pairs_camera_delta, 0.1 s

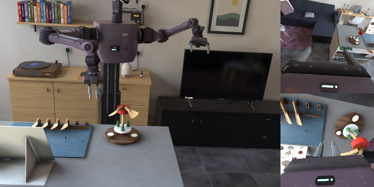R -264 19 1652, 3 100 4, 96 -4 27, 26. L 423 -302 2062, -4 80 -60, -99 -9 -6, 110. Base. Camera 855, 5 -93 -36

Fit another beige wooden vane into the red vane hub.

R: position x=-51 y=+22 z=+24 rotation rx=-0.7 ry=+3.7 rz=+1.5 | L: position x=-1 y=+0 z=+0 rotation rx=+0.1 ry=+0.0 rz=-0.1 | base forward=+0 left=+0 turn_left=+0.0
